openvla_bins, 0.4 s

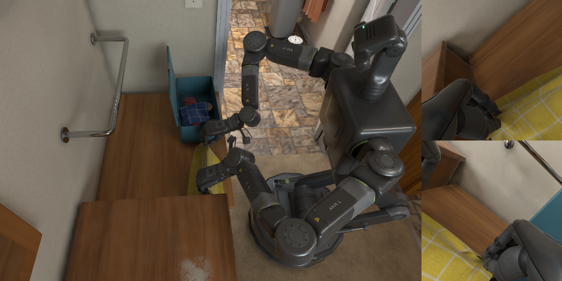R -21 13 1158, -40 58 71, -91 -18 -37, 0, tips 14 38 125, 22 48 125, 3 49 126, -13 47 122, -28 49 110. L -16 167 1048, -3 60 80, 100 -1 5, 0, tips 15 -37 125, 22 -51 126, 3 -49 126, -13 -47 122, -28 -49 109. Base. Camera 1021, 3 -60 -80

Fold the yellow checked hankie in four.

143 111 107 128 127 131 0 128 128 128 128 128 128 128 128 128 128 128 128 128 128 128 146 112 106 128 127 127 0 128 128 128 128 128 128 128 128 128 128 128 128 128 128 128 128 128 128
